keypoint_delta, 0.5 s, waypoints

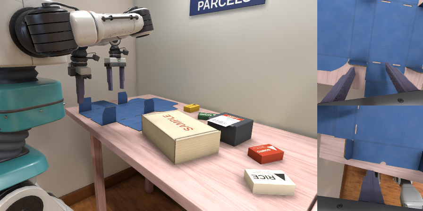R -358 225 879, -10 99 10, 69 14 -71, 0. L -239 203 1106, 0 100 -5, -49 -5 -87, 84. Base. Camera 1110, 0 27 96, 100 -1 0

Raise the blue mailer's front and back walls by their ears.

R447517543497499501504500495 L527514524478506530525496495 B500500500
